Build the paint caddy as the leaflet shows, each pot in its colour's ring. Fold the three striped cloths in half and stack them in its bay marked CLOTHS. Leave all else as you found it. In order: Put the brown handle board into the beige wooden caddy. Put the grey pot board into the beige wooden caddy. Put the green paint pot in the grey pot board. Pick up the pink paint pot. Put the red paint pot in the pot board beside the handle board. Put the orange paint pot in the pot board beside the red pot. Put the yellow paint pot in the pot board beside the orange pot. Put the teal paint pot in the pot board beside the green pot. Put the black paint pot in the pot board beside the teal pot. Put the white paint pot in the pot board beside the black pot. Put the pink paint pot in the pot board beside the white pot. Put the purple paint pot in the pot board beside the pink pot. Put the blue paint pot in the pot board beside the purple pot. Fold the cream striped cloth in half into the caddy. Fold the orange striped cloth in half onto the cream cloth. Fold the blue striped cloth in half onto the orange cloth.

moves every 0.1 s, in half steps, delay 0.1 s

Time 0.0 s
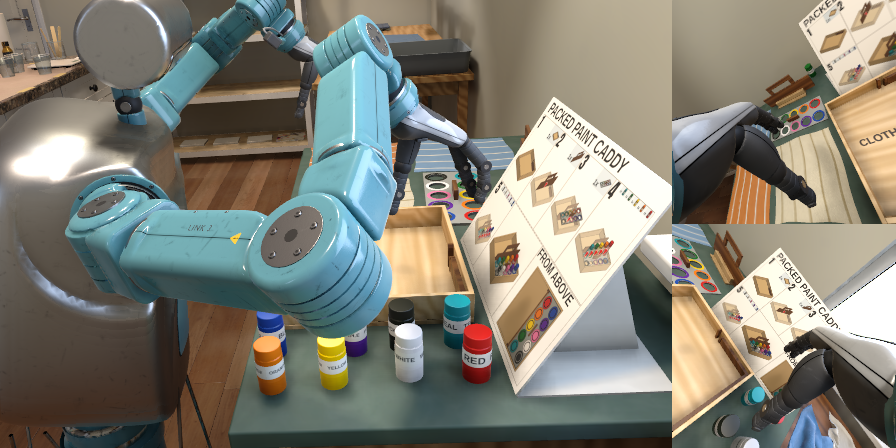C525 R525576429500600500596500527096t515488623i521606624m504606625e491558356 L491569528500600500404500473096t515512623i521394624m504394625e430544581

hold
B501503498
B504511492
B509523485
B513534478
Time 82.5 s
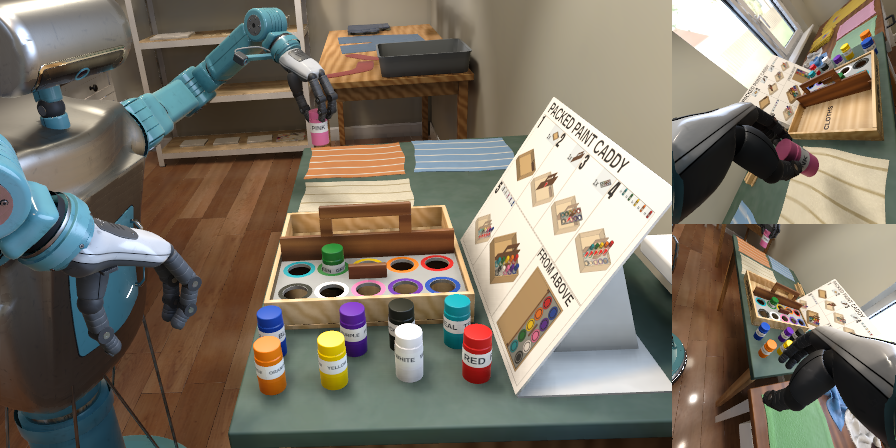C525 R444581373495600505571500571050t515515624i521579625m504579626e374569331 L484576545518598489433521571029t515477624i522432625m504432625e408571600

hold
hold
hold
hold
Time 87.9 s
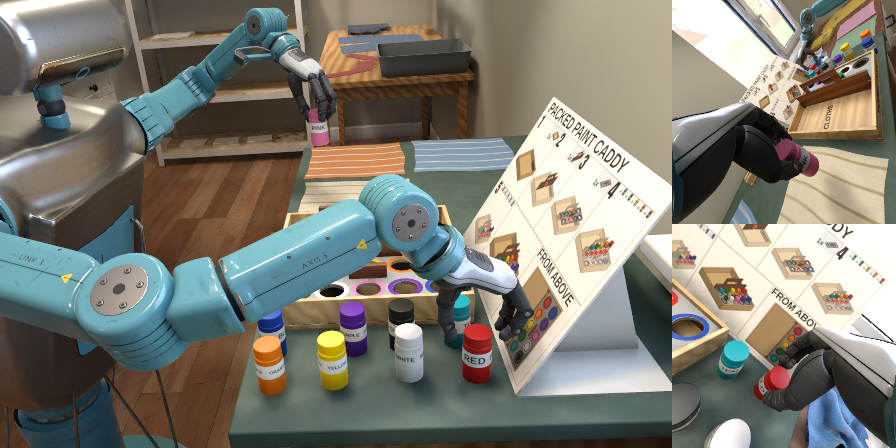C525 R534611404499599514600500509050t515514624i521579625m504579626e443579375 L484576546518598489433521571029t516477624i522432625m504432625e408571600

R500510502
hold
R500502500
Rt500503500i500497500m500497500 Lt500484496
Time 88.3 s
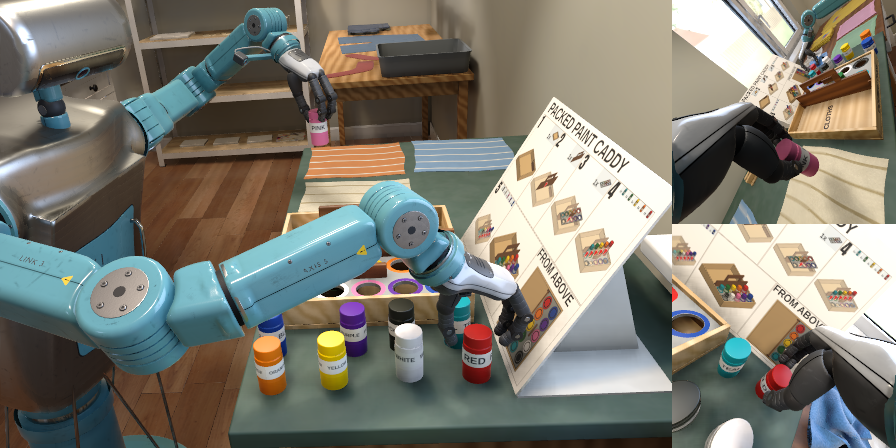C525 R534613404499599514600500509050t515514624i521579625m504579626e443579375 L484576546518598489433521571029t516477624i522432625m504432625e408571600

Rt500505500i500495500m500494500
Ri500495500
Rt500504500i500495500m500494500
Rt500504500i500495500m500494500
Rt500504500i500495500m500494500
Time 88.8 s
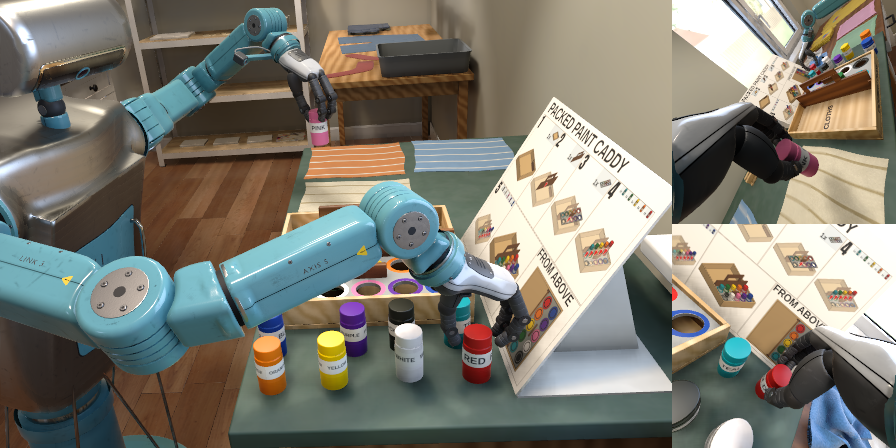C525 R534613404499599514600500509039t515519624i521573625m504573626e443579375 L484576546518598489433521571029t515477624i522432625m504432625e408571600

Rt500504500i500494500m500494500
Rt500504500i500494500m500499500
Rt500499500i500494500m500500499
Rt500506499i500497499m500497499
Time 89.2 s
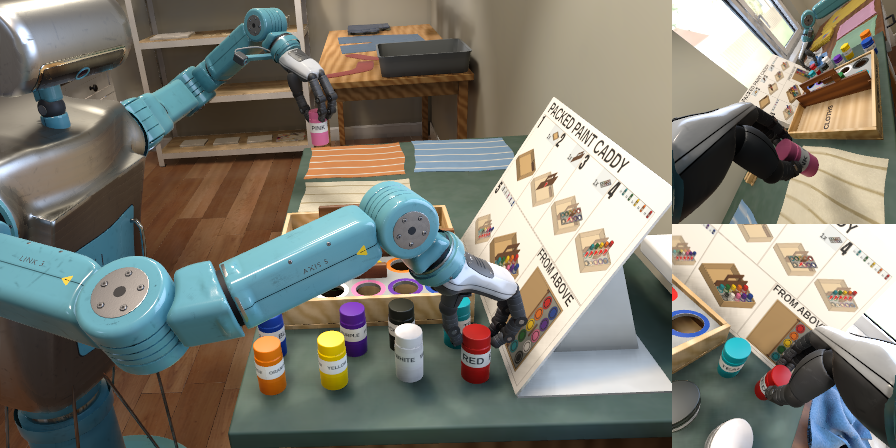C525 R534613404499599514600500509032t515521625i521568626m504568626e443579375 L484576546518598489433521571029t515477624i522433625m504432625e408571600

Rt501513497i500494498m500494498
Rt501512498i500496498m500496499
Rt501512498i500495499m500496499
hold
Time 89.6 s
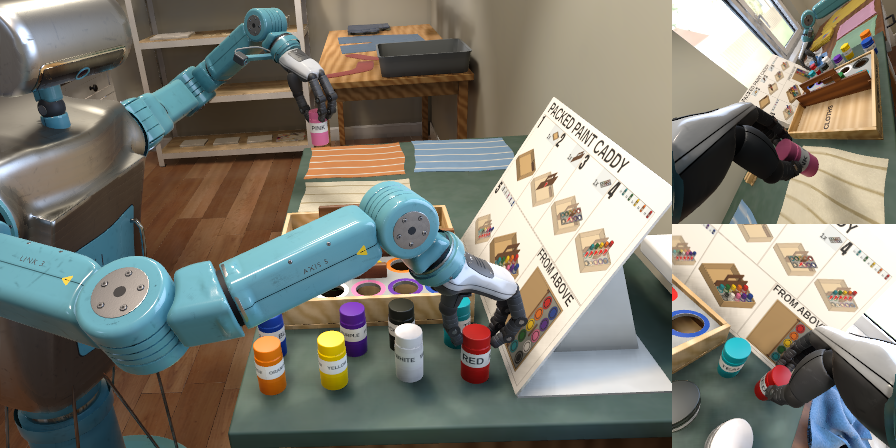C525 R534613404499599514600500509030t515522624i521567625m504567625e443579375 L484576546518598489433521571029t515477624i522433625m504432625e408571600

Ri499494499
Ri499493498m501495498
hold
hold
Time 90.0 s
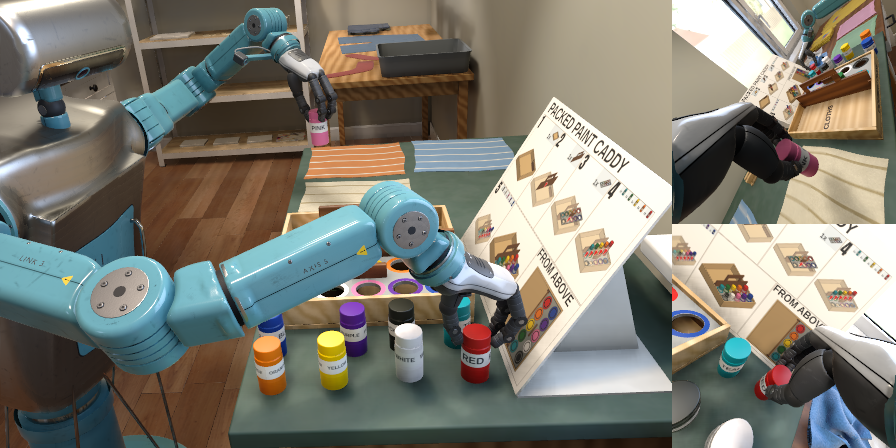C525 R534613404499599514600500509030t515523624i521567626m504567626e443579375 L484576546518598489433521571029t515477624i522433625m504432625e408571600

R500492500
R500482500
R500468500 Lt502483496i499511498
R500460500
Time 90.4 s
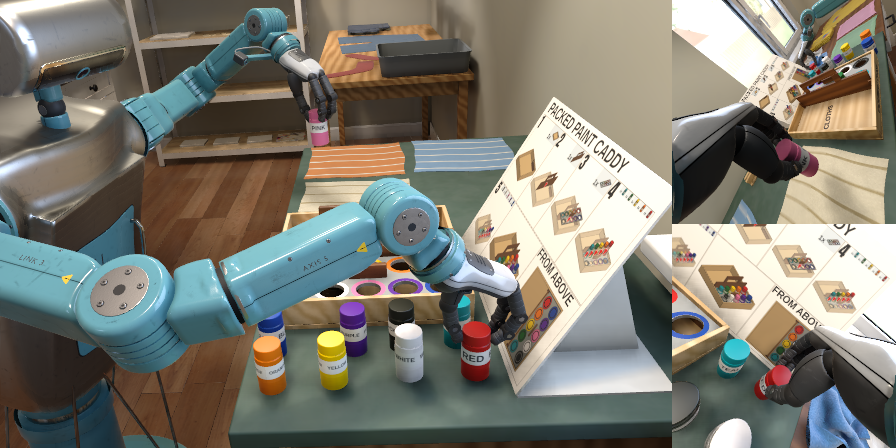C525 R534611404499599514600500509030t515522625i521566625m504567625e443578375 L484576546518598489433521571029t515477624i522433625m504432625e408571600

R500446500t501512497
R500436502t501514497i500493498
R499432506t501516496i500492497m500494498
R498436514i500491497
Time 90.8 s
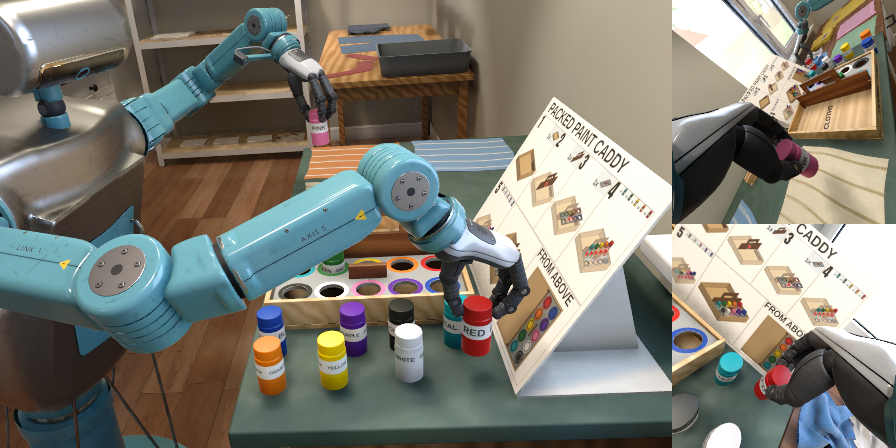C525 R535602404499599514600500509030t515522624i521566625m504567625e444573376 L484576546518598489433521571029t515477624i521433626m504432625e408571600

R498454537500502500500
R497476557500504500500
R496492572498506500500
R495498578500506498500e512496526
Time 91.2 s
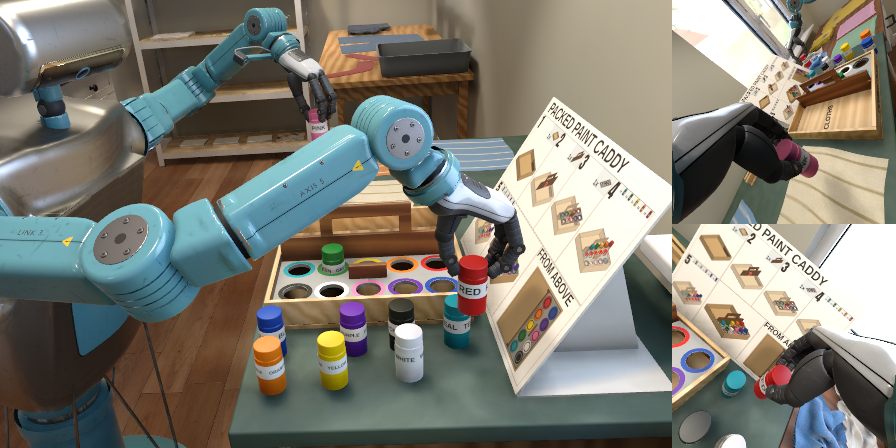C525 R534591412499599514600500508029t516523624i521566625m504567625e446567381 L484576546518598489433521571029t515477624i521433626m504432625e408571600

R495500582500506498500e511492531
R495500582500506500500
R495498582500504500500
R495498582500504498500
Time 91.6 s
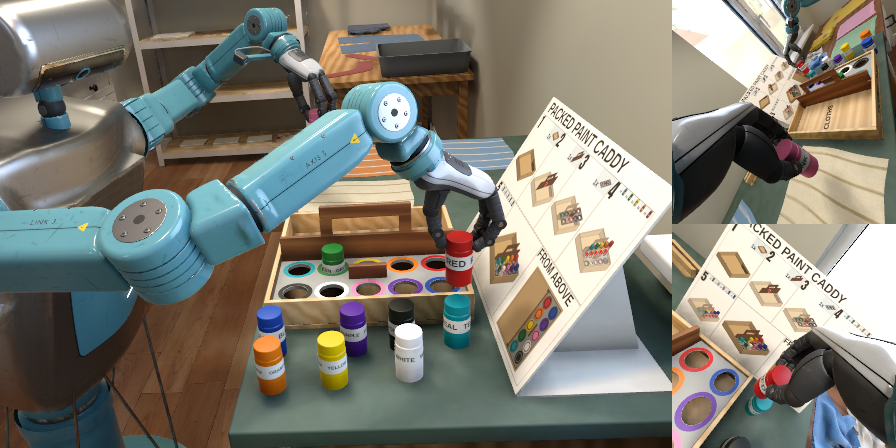C525 R533591429500599514600499503029t516523624i521566625m504567625e448566388 L484576546518598489433520571029t515477624i521433626m504432625e408571600

R497500580500506498500
R495500582500506500500
R495500582500506500500e506484560
R495502578e503476556
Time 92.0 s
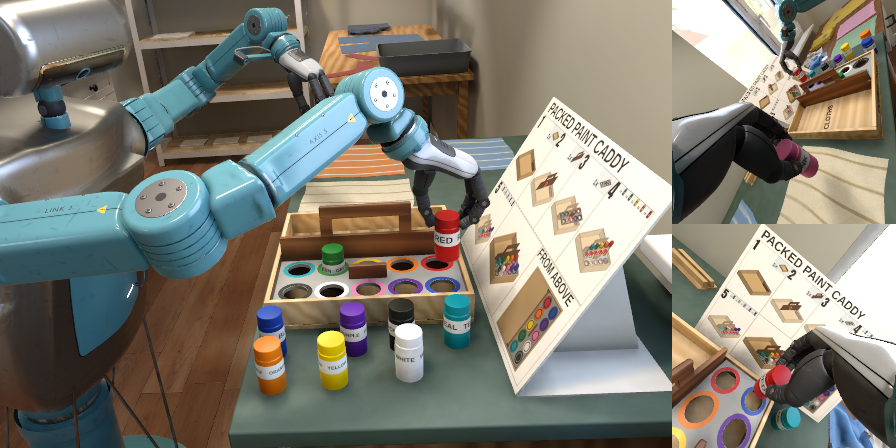C525 R532590446501599513600499499029t516523624i521566625m504567625e450565399 L484576546518598489433520571029t515477624i521433626m504432625e408571600

R498510561500504498500e499482543
R499524541e500492526
R499534520500502500500e499502508
R499540506e501506496
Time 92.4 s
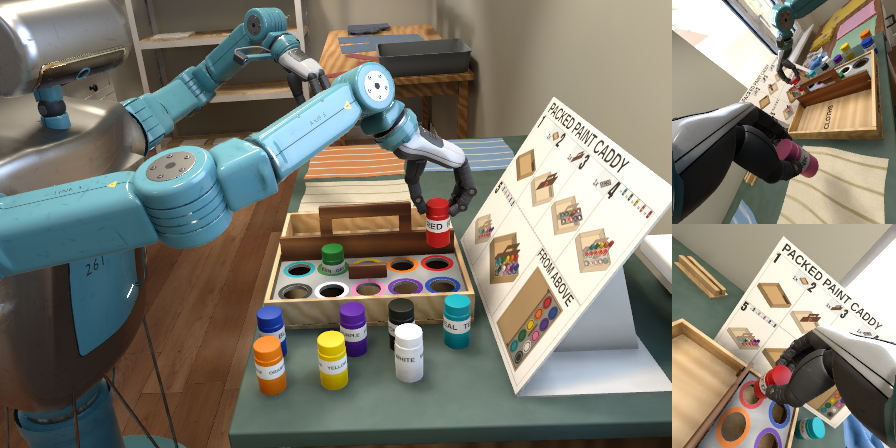C525 R531592459502599513600498497029t516523624i521566625m504567625e450562409 L484576546518598489433521571029t515477624i521433626m504432625e408571600

R500534500e501508492
R500522498
R500510500
hold
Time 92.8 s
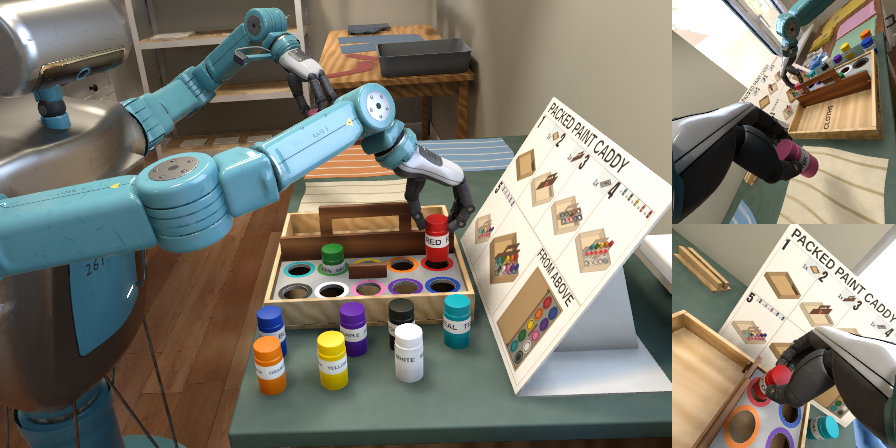C525 R531600460502599513600499496029t516523624i521566625m504567625e450563408 L484576546518598489433520571029t515477624i521433626m504432625e408571600

hold
hold
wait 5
R500500500498500500500 Li499511497m501505499
R500502500494500501500
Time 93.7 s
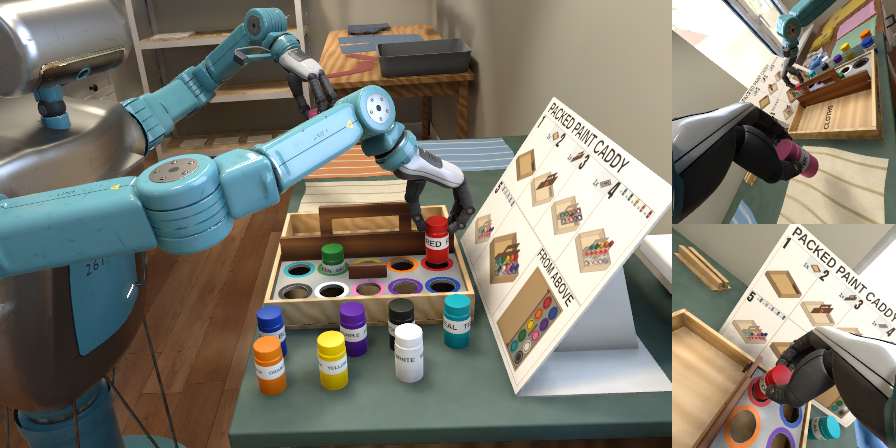C525 R531600460502599513600499496029t516523624i521566625m504567625e450563408 L484576546518598489433521571029t515477624i521433626m504432625e408571600

R500502502494500501500
R500504502
R500506500
R500510498
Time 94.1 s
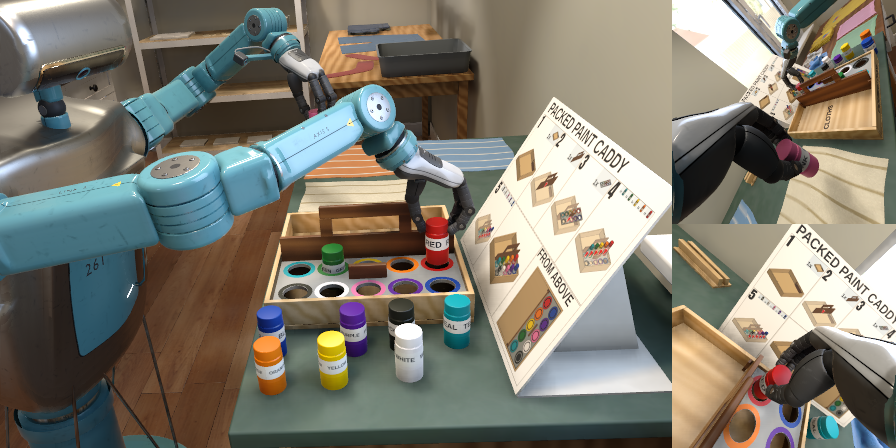C525 R531601460501599510600499496029t516523624i521566625m504567625e450563410 L484576546518598489433521571029t515477624i521432626m505432625e408571600

R500510500
R500510500
R500510500
R500512500
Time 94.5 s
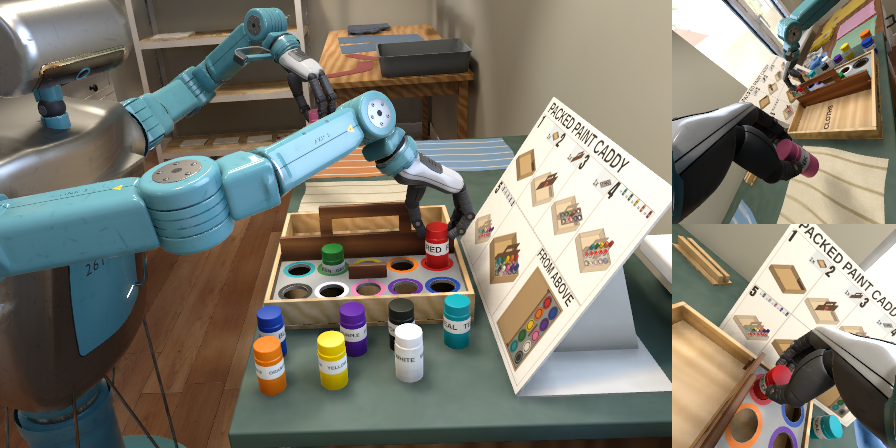C525 R531603460501599510600499496029t516523624i521566625m504567625e450564409 L484576546518598489433521571029t515477624i521432626m505432625e408571600

R500512500
R500512500
R500510498
R500510500
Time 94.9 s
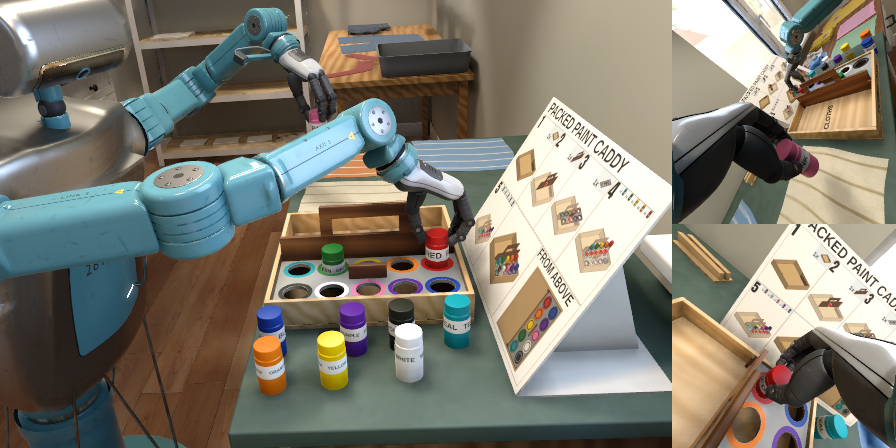C525 R531606460501599510600499496029t516523624i521566625m504567625e450566409 L484576546518598489433521571029t515477624i521432626m505432625e408571600

R500510500
R500512500
R500512500
R500510500
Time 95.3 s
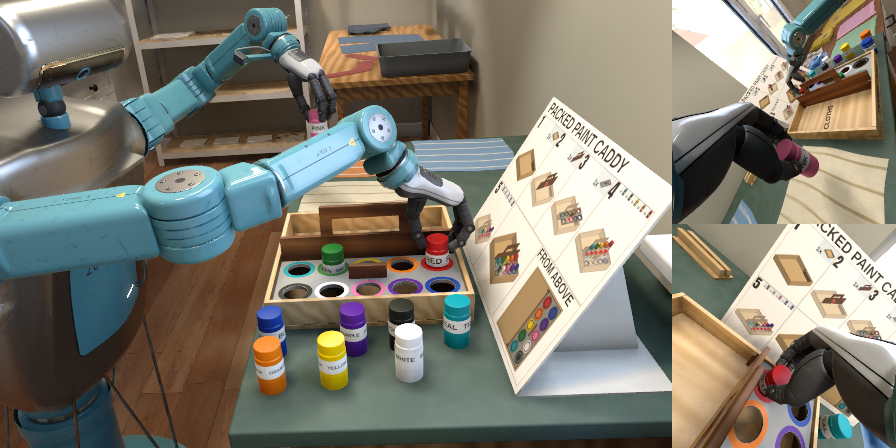C525 R531608460501599510600499496029t516523624i521566625m504567625e450567409 L484576546518598489433521571029t515477624i521432626m505432625e408571600

R500510500
R500508500
R500506500
R500504500
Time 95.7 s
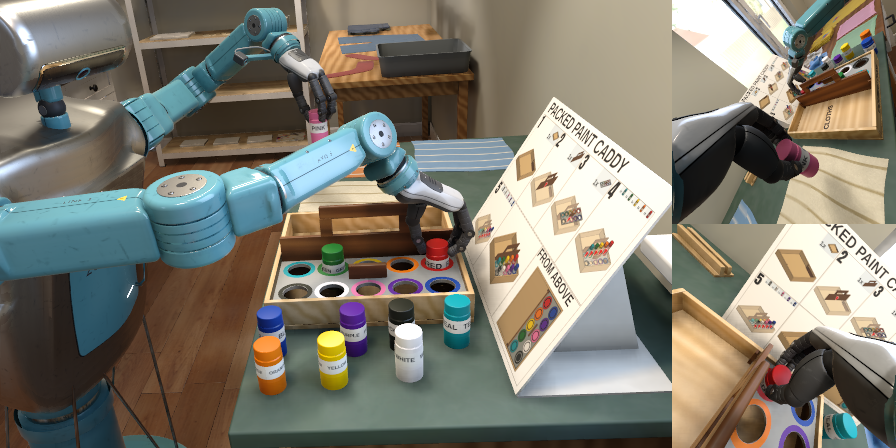C525 R531611460501599510600499496029t516523624i521566625m504567625e451569408 L484576546518598489433521571029t515477624i521432626m505432625e408571600

R500506500
R500508500
R500500500i499492498m501493497
hold
hold
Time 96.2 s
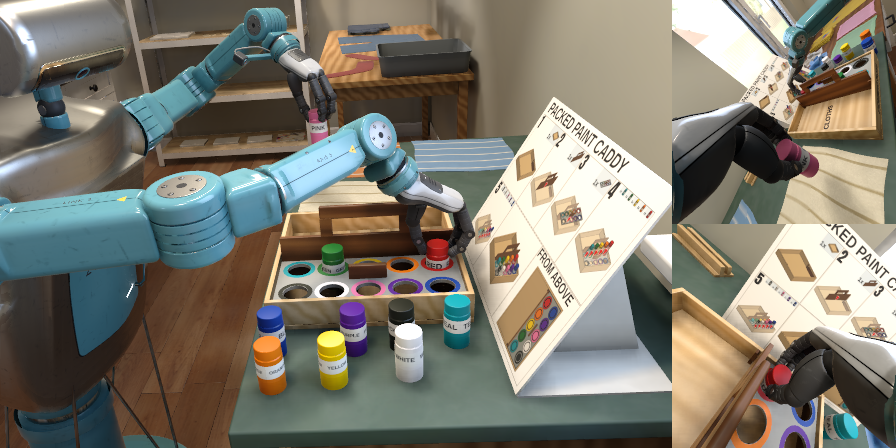C525 R531611460502599510600499496029t516523624i521566625m504567625e450569408 L484576546518598489433521571029t515477624i521432626m505432625e408571600

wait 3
Rt500514497m500493498
Rt500506499i500497499m500497499
Rt500499500i500501500m500501500
Rt500499500i500501500
Rt500498500i500502500m500502500
Rt500498500i500502500m500502500
Rt500497500i500503500m500503500
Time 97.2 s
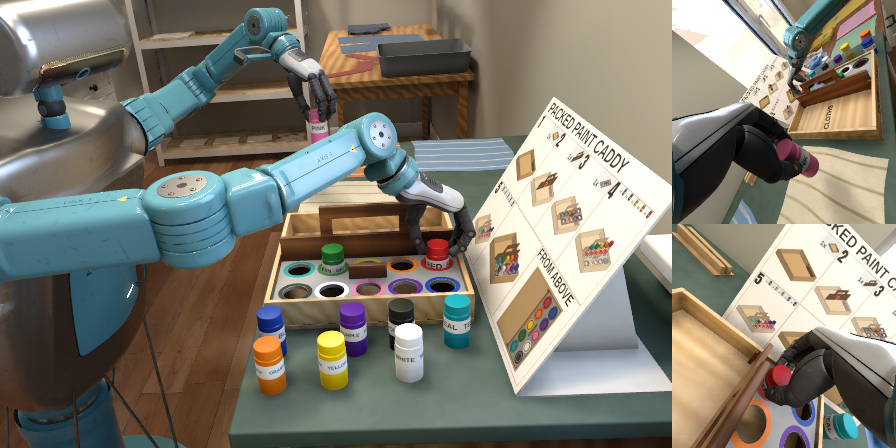C525 R531611460501599510600499496032t516521624i521568625m504569625e451569409 L484576546518598489433521571029t515477624i521432626m505432625e408571600

Rt500498500i500503500m500503500
Rt500499500i500503500m500503500
Rt500501500
hold
Ri500501500
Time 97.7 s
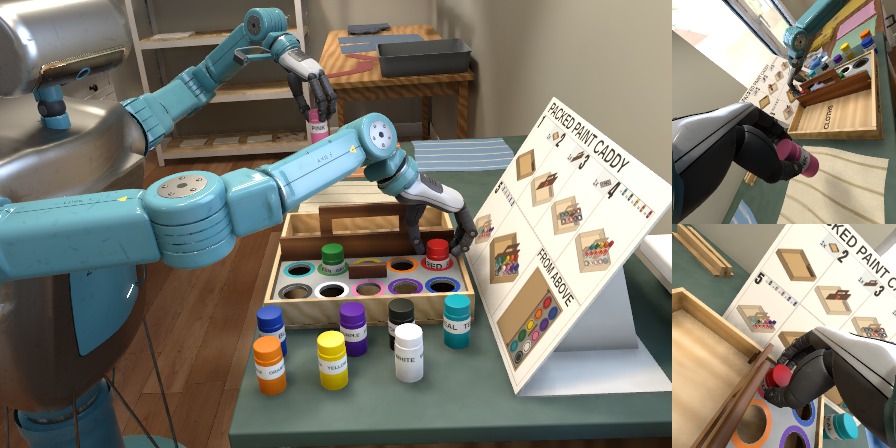C525 R531611460501599510600499496039t516520624i521573625m504573625e451569408 L484576546518598489433521571029t515477624i521432626m505432625e408571600

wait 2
R500492500
R500482500
R498470500
R498462500
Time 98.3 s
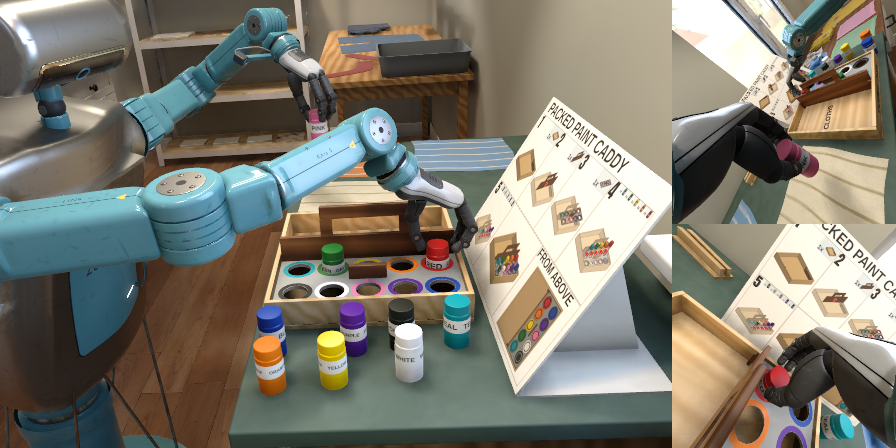C525 R531609460501599510600499496039t516520624i521574625m504573625e450568409 L484576546518598489433521571029t515477624i521432626m505432625e408571600

R498456498
R493454493500498500500t500499500i500501500m500501500e499468492
R474462480500496500500
R457476463500492500500i500501500m500502500
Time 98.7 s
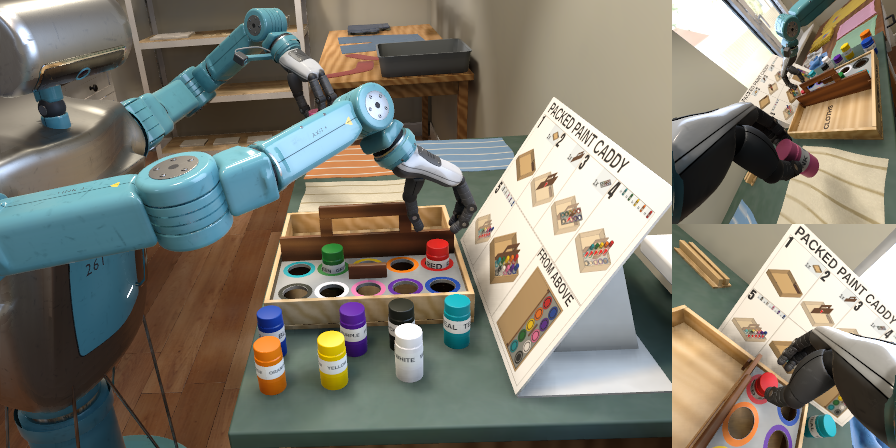C525 R530599459502599510600499497040t516520624i521574625m504574625e450563408 L484576546518598489433521571029t515477624i521432626m505432625e408571600

R443490449500488502500m500501500
R433498440500486502500t500499500i500501500m500501500
R429500439502486502500
R427502437502486502500t500498500i500502500m500501500e463502399
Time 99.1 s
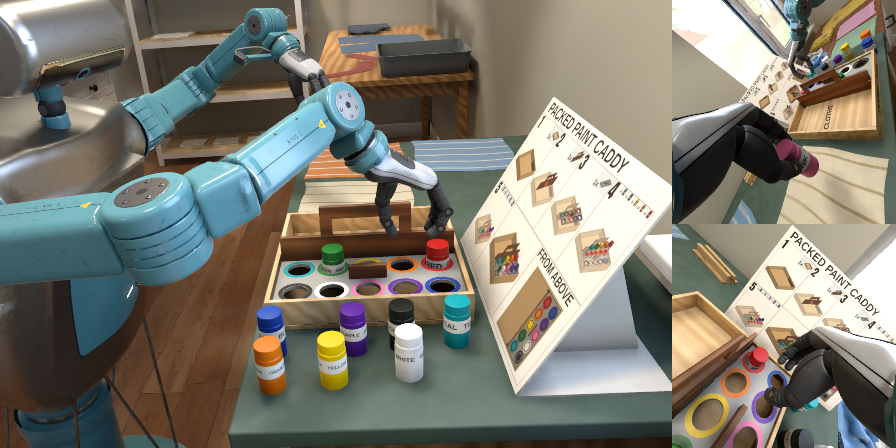C525 R518597448501599510600499505041t515519624i521575625m504575625e448562389 L484576546518598489433521571029t515477624i521432626m505432625e408571600

R427502439500486502500m500501500
R429500439500486502500t500498500m500502500
R429502439503486504500
R429502437503486504500t500498500i500501500
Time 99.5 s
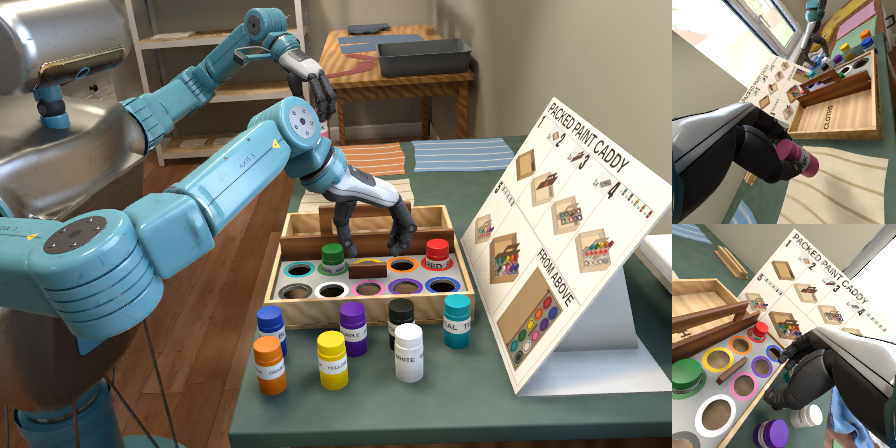C525 R502597435500599511599499515045t515517624i521577625m504577625e439563368 L484576546518598489433521571029t515477624i521432626m505432625e408571600

R427502437500486502500m500501500
R427502439500486502500i500502500m500501500
R429500439500484502500t500499500m500501500
R429500437501484504500t500498500i500502500m500502500 Lt503484496m500505498
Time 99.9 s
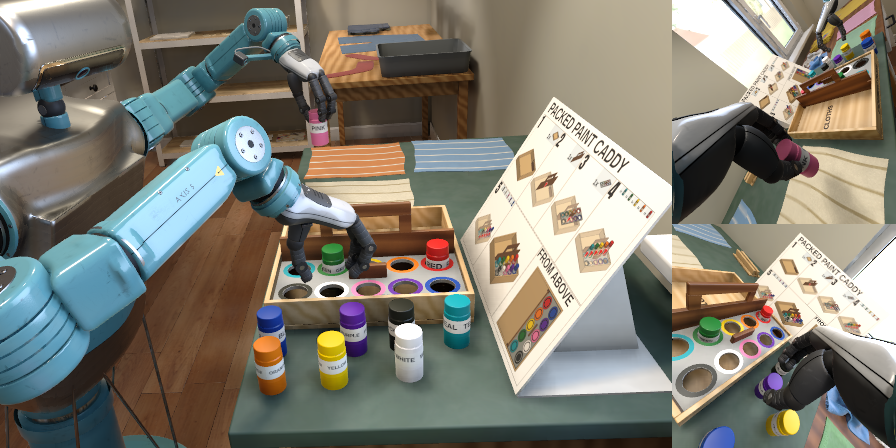C525 R487597422498599512597499525047t515516624i521578625m504578625e426566352 L484576546518598489433521571029t515477624i521432626m505432625e408571600

R429502439501486504500m500501500e420506444
R431504440502486502500m500501500e417504453
R443514451502488502500e425508462
R457526463500492502500
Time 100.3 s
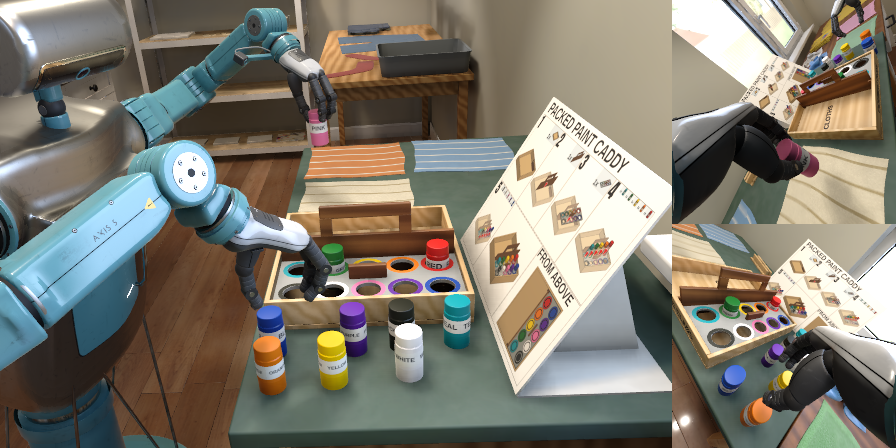C525 R474597410496599512594500534050t515514624i521579625m504579625e409568340 L484576546518598489433521571029t516477624i521433626m505432625e408571600

R476542478
R490550489500498500500t500501500
R497548496500498500500
R500542498 Lt500483496m500504499
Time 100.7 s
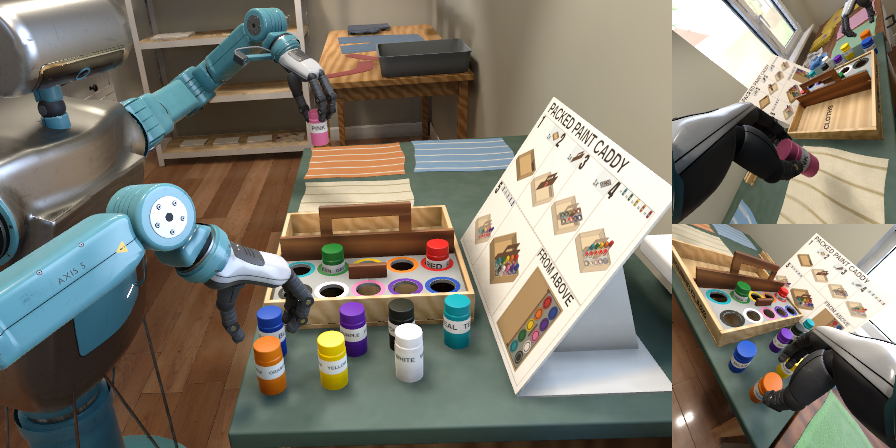C525 R468606405495599513592500538050t515514624i521579625m504579625e400571336 L484576546518598489433521571029t516477624i521433626m505432625e408571600

R500532500
R500522502
R500512500
R500504500
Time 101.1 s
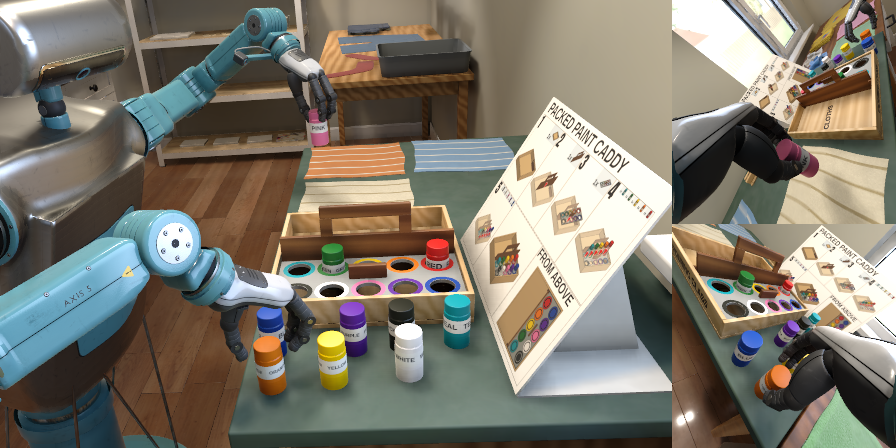C525 R468612405495599512592500538050t515515624i521579625m504579625e399574336 L484576546518598489433521571029t515477624i521432626m504432625e408571600

hold
Rt500503500i500497500m500497500
Rt500505500i500495500m500495500
Rm500495500
Rt500504500i500495500m500495500
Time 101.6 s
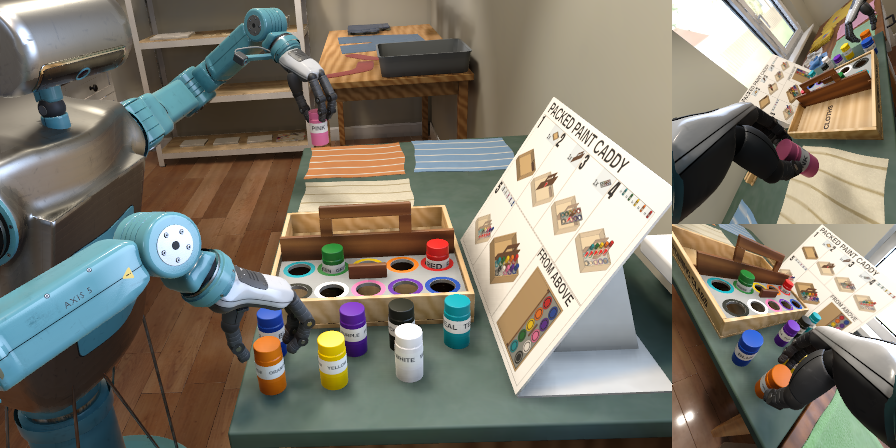C525 R468613405495599512592500538043t515518624i521576625m504576625e399574336 L484576546518598489433521571029t515477624i521432626m504432625e408571600

Rt500504500i500496500m500495500
Ri500496500m500495500
Rt500504500i500496500m500495500
Rt500504500i500496500m500495500
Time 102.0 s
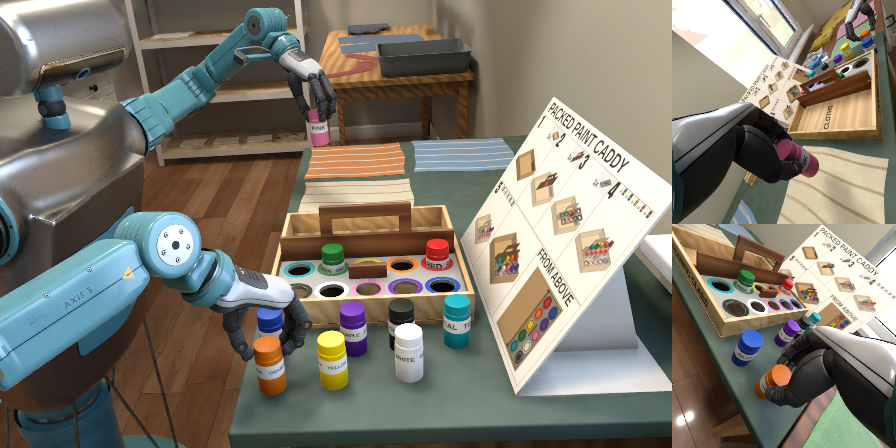C525 R468613405495599512592500538034t515522624i521571625m504570625e399574336 L484576546518598489433521571029t515477624i521432626m504432625e408571600

Rt500499500i500496500m500499500
Ri500496500
Rt500505499i500499500m500498499
Rt501513498i499496499m500496499
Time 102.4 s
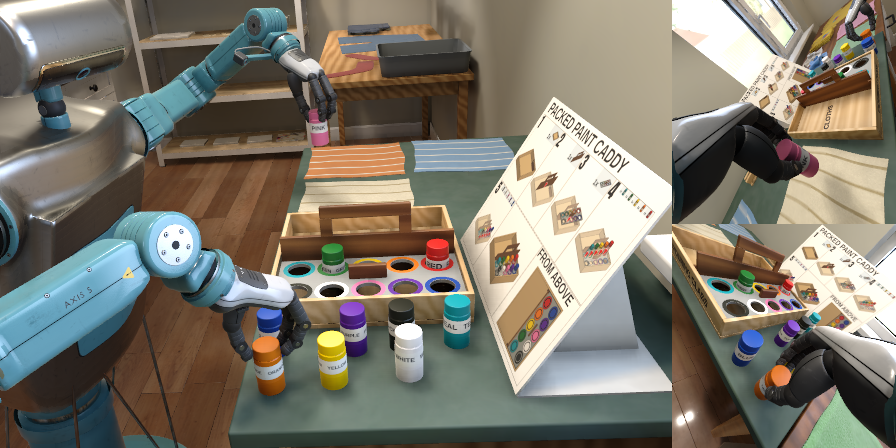C525 R468613405495599512592500538033t515521625i522567625m504569626e399574336 L484576546518598489433521571029t515477624i521432626m504432625e408571600

Rt501514498m500495499
Ri499494499
Ri500493498m500494498
hold
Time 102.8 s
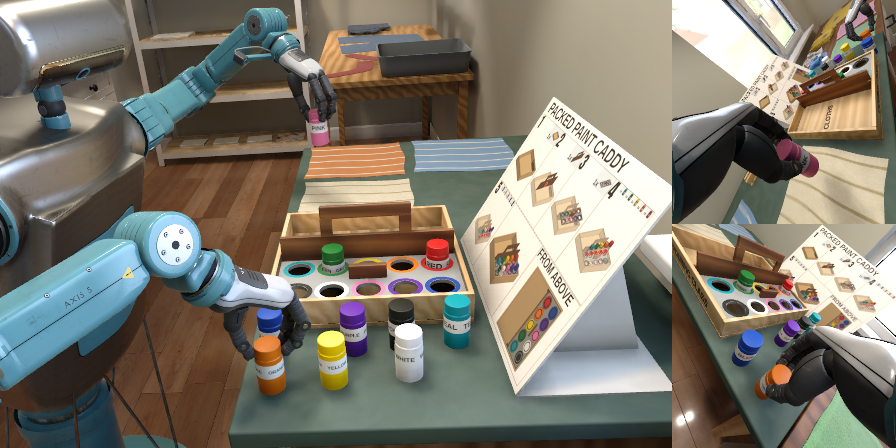C525 R468613405495599512592500538030t516524625i521568625m504569626e399574336 L484576546518598489433521571029t515477624i521432626m504432625e408571600

Rt500511497
hold
hold
R500492500
